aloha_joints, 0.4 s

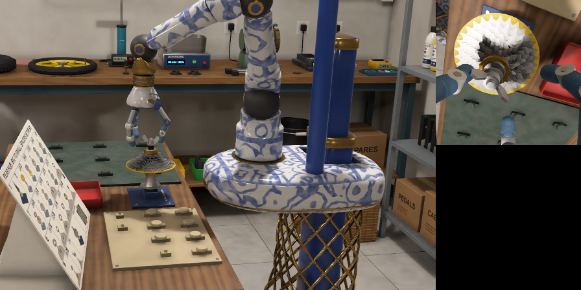R joints -74 26 -84 123 32 58 -15, 407 23 173, 0 1 -100, 98 -20 0, 81, tips 0 -49 146, 42 24 147, -41 24 147. Torso joints 517. Base. Camera 624 1814 689, -23 -93 -28, -97 22 4
[-1.285, 0.458, -1.458, 2.145, 0.551, 1.014, -0.270, 0.57, 0.000, -0.049, 0.146, 0.042, 0.024, 0.147, -0.041, 0.024, 0.147, 0.517, 0.000, 0.000, 0.000]

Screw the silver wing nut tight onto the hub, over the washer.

[-1.404, 0.433, -1.536, 2.221, 0.539, 0.977, -0.237, 0.52, 0.000, -0.050, 0.147, 0.038, 0.022, 0.147, -0.036, 0.021, 0.147, 0.517, 0.000, 0.000, 0.000]
